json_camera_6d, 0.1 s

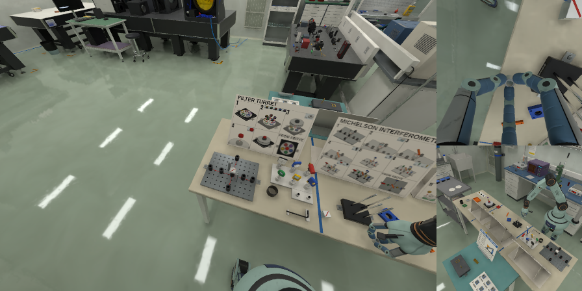R 585 348 531, 1 63 78, 50 -67 54, 13, tips 0 -14 146, 14 7 146, -12 7 146. Base. Camera 699, 0 -63 -78
{"arm": {"position": [0.585, 0.348, 0.531], "rotation": [-0.866, -0.384, 0.321, 0.501, -0.674, 0.543], "gripper": 0.013, "thumb": [0.000, -0.014, 0.146], "index": [0.014, 0.007, 0.146], "middle": [-0.012, 0.007, 0.146]}, "base": [0.000, 0.000, 0.000]}

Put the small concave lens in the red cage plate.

{"arm": {"position": [0.585, 0.348, 0.531], "rotation": [-0.866, -0.385, 0.320, 0.501, -0.673, 0.544], "gripper": 0.000, "thumb": [0.000, -0.007, 0.143], "index": [0.003, 0.002, 0.140], "middle": [-0.002, 0.002, 0.140]}, "base": [0.000, -0.026, 0.002]}
